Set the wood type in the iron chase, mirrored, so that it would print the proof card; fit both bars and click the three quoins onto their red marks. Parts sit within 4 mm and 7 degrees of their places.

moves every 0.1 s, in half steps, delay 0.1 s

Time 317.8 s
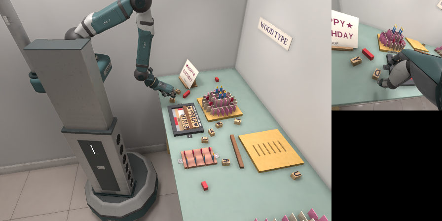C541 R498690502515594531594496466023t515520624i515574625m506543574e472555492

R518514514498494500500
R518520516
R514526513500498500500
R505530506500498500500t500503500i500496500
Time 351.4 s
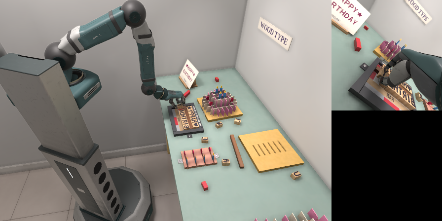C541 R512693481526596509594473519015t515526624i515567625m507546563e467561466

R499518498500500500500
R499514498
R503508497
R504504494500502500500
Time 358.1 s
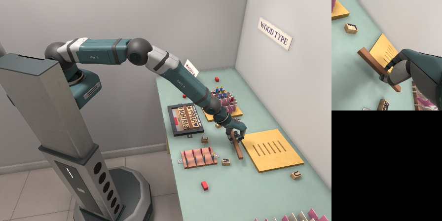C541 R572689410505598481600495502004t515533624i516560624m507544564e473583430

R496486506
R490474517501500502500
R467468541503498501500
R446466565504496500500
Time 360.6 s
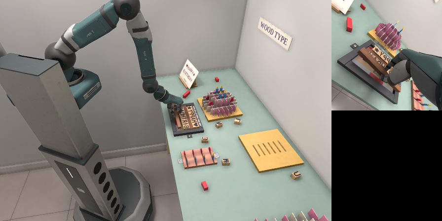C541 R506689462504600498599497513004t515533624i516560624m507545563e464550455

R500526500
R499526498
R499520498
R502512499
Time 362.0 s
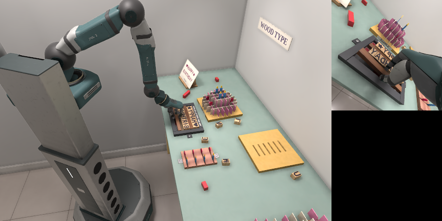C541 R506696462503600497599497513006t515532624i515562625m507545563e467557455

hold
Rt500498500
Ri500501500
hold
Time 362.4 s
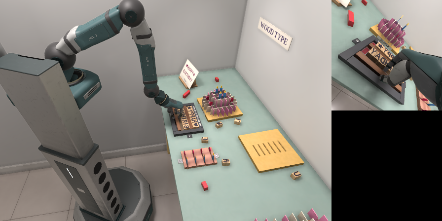C541 R506696462503600498599497513007t515532624i516562625m507545563e467557455

hold
hold
R492492501500500506500
R481486501498500512500
R471488498498500518500t500498500m500500502
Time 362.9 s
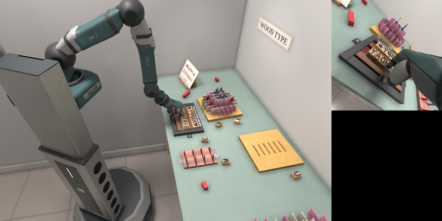C541 R506696462502600497599498513008t515531623i516562625m507545563e467556455

R467494498498500522500t500498501i500501501m500500504
R473504498497500520500i500502501m500497506
R485510500497498514500m500499507
R496508500
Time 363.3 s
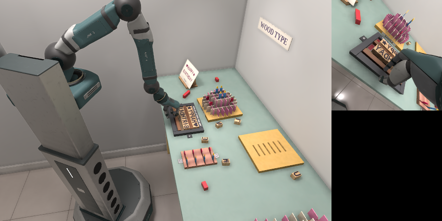C541 R499695462488599496598513513011t515528624i516564626m507544567e465552455

R507502501499500503500i499500500m499501504
R512502502i499501500
R514502503m500500502
R516500502
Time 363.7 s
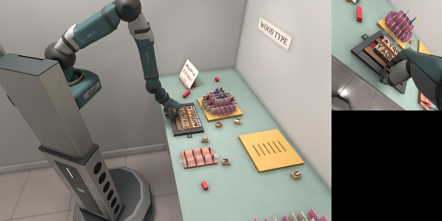C541 R499696462484599495598516514011t515528624i515564625m506543573e465552455

R516500502m500500501
R512500502
R507500501
hold
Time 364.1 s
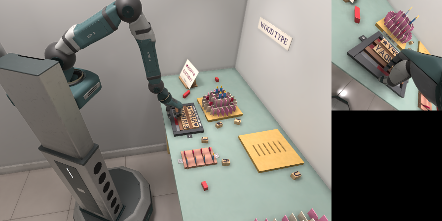C541 R502696462484599495598516514011t515528624i515565625m506543574e465553455

hold
hold
R496498500i500502500
R493492499
R493476499i500501500
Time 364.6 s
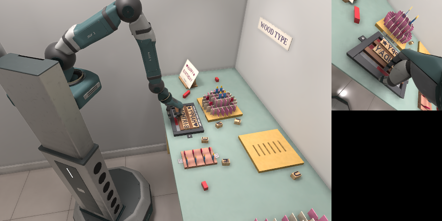C541 R502695462484599495598516514011t515528624i515565625m506543574e465553455

R496464500
R498474501i500499500
R500490500
hold
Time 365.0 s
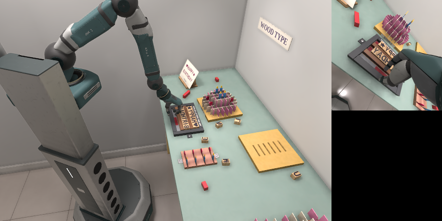C541 R501690462484599495598516514011t515528624i515566625m506544574e462548455

hold
hold
B500500495
B500500487
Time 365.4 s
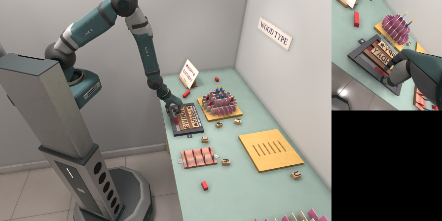C541 R501690462484599495598516514011t515528624i515565625m506543574e462547455

B500500477
B500500468
R499500498 B500500458
R499500498500502500500 B500500450
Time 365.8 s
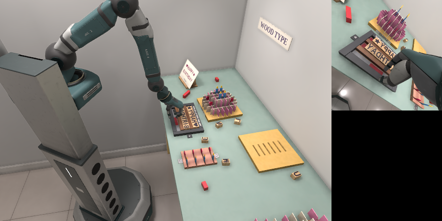C541 R503690455484599496598516508011t515528624i515565625m506543574e463547450

B500500443
B500500437
B500500431
R502500499 B500500426
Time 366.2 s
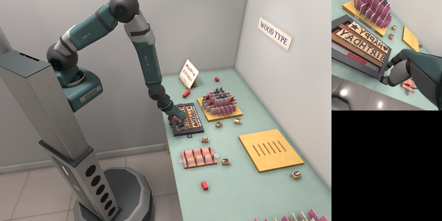C541 R505690435484599499598516491011t515528624i515565625m506543574e465547437

B501500423
B501500419
B500500418
B500500417
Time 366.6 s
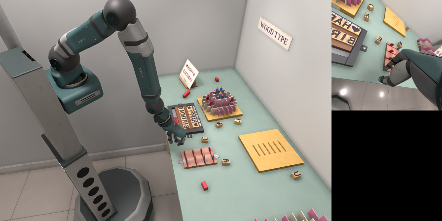C541 R502690408484599503594516469011t515528624i515565625m506543574e464548418

B500500418
B500500420
B500500423
B500500426
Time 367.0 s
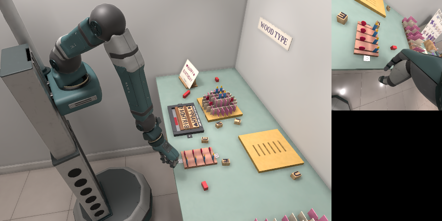C541 R492690380485599507583516447011t515528624i515565625m506543574e458548400

B500500431
B500500438
B500500445
R499500502 B500500453
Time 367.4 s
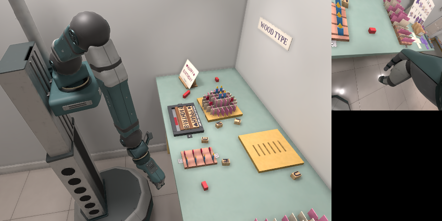C541 R479690359487599510570516431011t515528624i515565625m506543574e449548385

B500500460
B500500470
B500500479
B501500488
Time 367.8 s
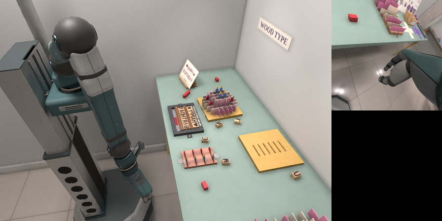C541 R469690348488599512562516423011t515528624i515565625m506543574e443548378

R502500500
hold
hold
hold
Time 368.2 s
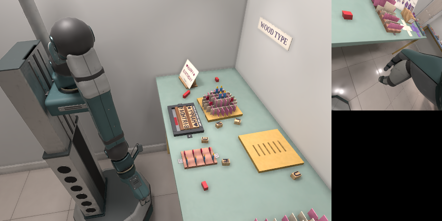C541 R468690347488599512560516422011t515528624i515565625m506543574e442548377

R512500500499504496500t500492500i500509500
R530498500499508492500
R554498504498512484500
R574500506497516475500
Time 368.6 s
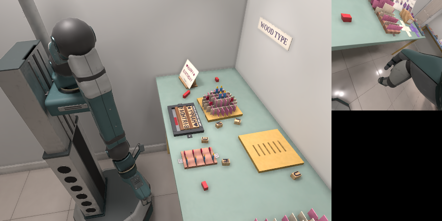C541 R470690347491599512559515420017t515524625i515569625m506544574e443548377

R587502510500520470500
R593502515502520468500
R594500519503518466500
R591500525505516466500
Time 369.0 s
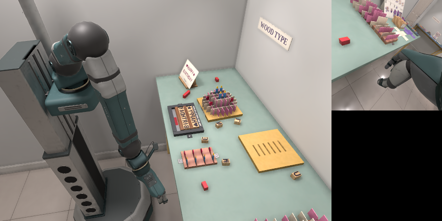C541 R486690348510599511550505414023t515521624i515574625m506543574e451552381

R593502529507516467500
R592502533509514465500
R589504539509512467500
R582502538510510469500
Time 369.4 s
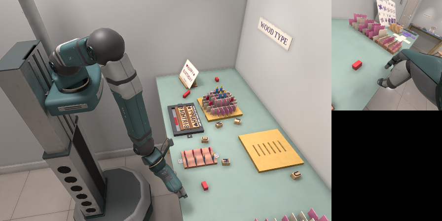C541 R509690354538591513538497408023t515520624i515574625m506543574e460558386

R560502531507506477500
R539502522506504485500
R519500511503502492500
R505500505
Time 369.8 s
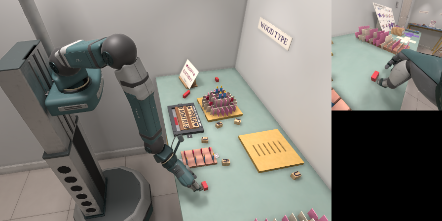C541 R523690360554583516533497406023t515520624i515574625m506543574e466564390

hold
hold
R508502501500500498500
R516506500501500494500
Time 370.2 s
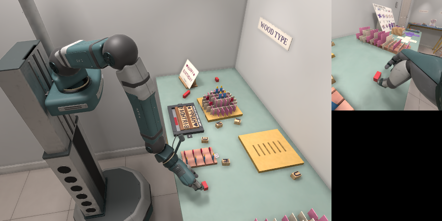C541 R524690361555582516532497405023t515520624i515574625m506543574e466564390

R524514501501502492500
R528520502503502494500
R520526503503500496500
R508530501500500498500t500504500i500495500
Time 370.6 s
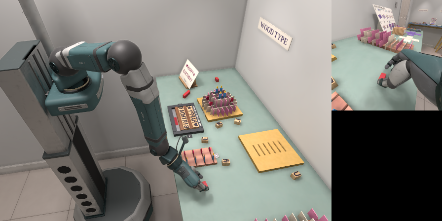C541 R530693361559579517531497405023t515520624i515574625m506543574e468569391

R502524500
R500514500t500502500i500499500
R498506500t500506499i500495499m500500499
Rt500501500i500499500m500500501
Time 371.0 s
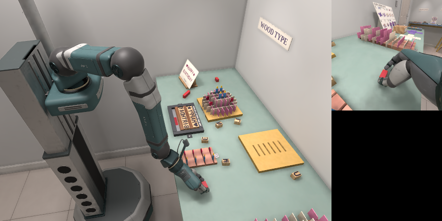C541 R530698361559579517532497405018t515524624i516570625m506543574e470574390

R500502500t500507499i500493499m500500499
Rt501512497i501487497m500500497
R500504500t501515496i501486496
Rt501509498i502491498m500500497
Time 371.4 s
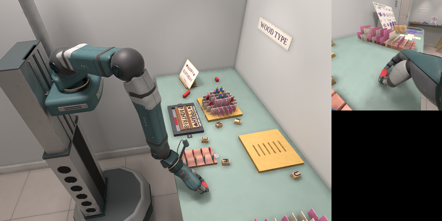C541 R530698361559579517532497405013t515527624i515567625m506543572e470574390

R500502500497496506500t500506499i501494499m500500497
R502502500496492514500t500503499i501496499m500500497
R504500501493486519500t499502499i500497499m500500497
R506500501488480525500t499501500i500499500m500500497
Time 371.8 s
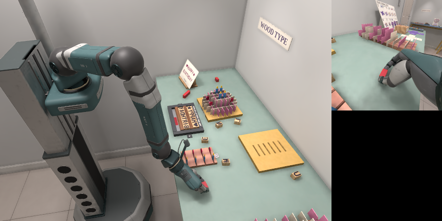C541 R530698361554582518536497407014t516527624i516567625m506543568e469574390

R506500501486476526500m500501499
R506500501486476524500t499505499i500495499
R504500501487476522500m500501499
R504498501487476522500
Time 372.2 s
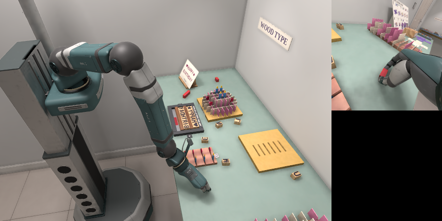C541 R531699361535592517552496414015t516527624i515568625m506544566e469570391

R504498501485474520500t499503500i500497500
R506500501485474518500t499502500m500499501
R504500503488476514500t500502500i501498500m500499503
R504500503490482511500t500502500i500498500m500499503
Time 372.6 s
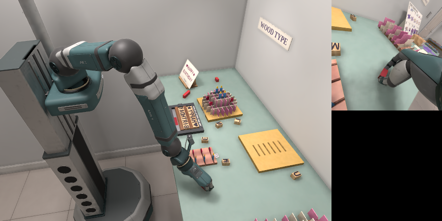C541 R531699361521597513566496425015t515526624i515568625m506544565e469569392

R502502502493490505500t500501500i500499500m500500503
R502502500498496502500m500500503
hold
R500500500t500503499i500497499m500500502
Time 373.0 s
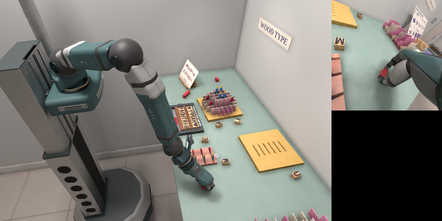C541 R531699361515599509572496431015t515526625i515568626m506543570e469568393

Rt500508498i501492498
Rt501514496i502485496m500500498
Rt502517495i503482495m500500497
R500496500t502517495m500500497
R500480502t502517495m500500497
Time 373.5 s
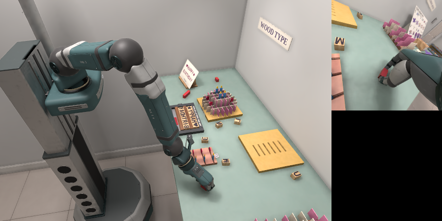C541 R531699362515599509572496431013t515528624i516567625m506543569e469568393

R501462504m500500497
R506448513500498500500m500500497
R507448519500496500500
R506466515m500501498
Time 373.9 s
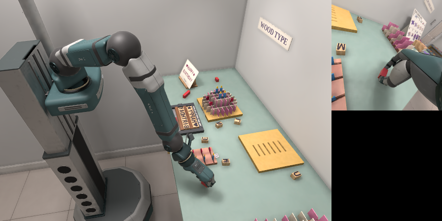C541 R531692363515598509573496431013t515528624i516567625m506543565e468562394

hold
hold
R500500500
R500498502
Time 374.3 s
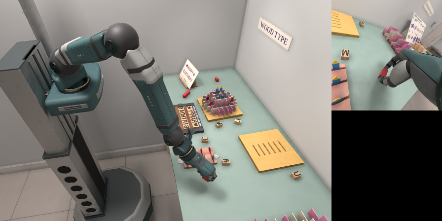C541 R532687364515598510573496432013t515528624i516567625m506544563e467559396

R503486507500498502500
R508474517500496502500
R516464545500490502500
R526462572500486500500
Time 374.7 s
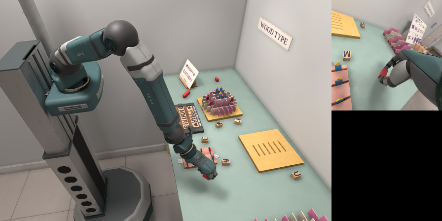C541 R533685366514599510575496433013t515528624i516567625m506544563e467556397

R530468591500482500500
R530476601500480500500
R525484607500480500500
R523488610500480500500
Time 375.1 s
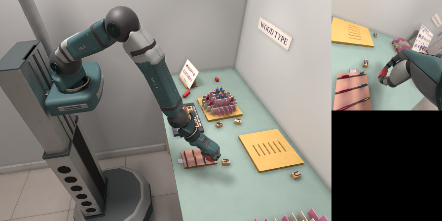C541 R538678384512599511582496443013t515528624i516567625m506544563e468550407

R518492614502478500500
R516494613500478500500
R510496613500478500500t503517495m500501499
R506496614502480500500
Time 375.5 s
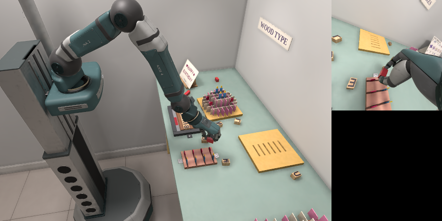C541 R542676407510599513590496457013t515528624i516567625m506544563e470547419

R500498613502480500500
R496500613500478500500
R492500612500478500500
R486502613502478500500
